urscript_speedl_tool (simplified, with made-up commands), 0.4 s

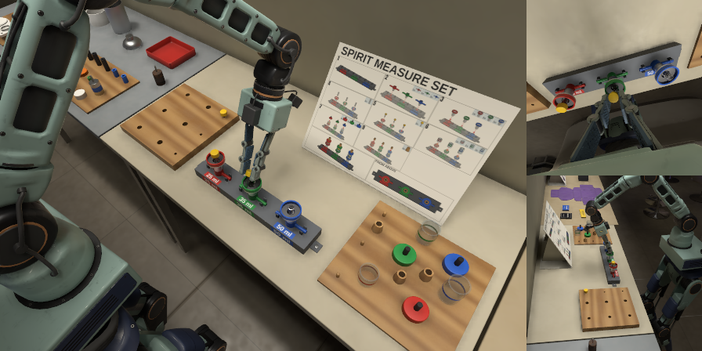R -69 606 499, -27 91 -31, 75 -1 -66, 20. Base. Camera 1587, -5 78 62, 100 6 0

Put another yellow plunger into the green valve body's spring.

speedl(in_tool([-0.021, 0.000, -0.054, 0.01, 0.07, 0.00]), a=5)
rq_move(254)
set_base([0.000, 0.000, 0.000])
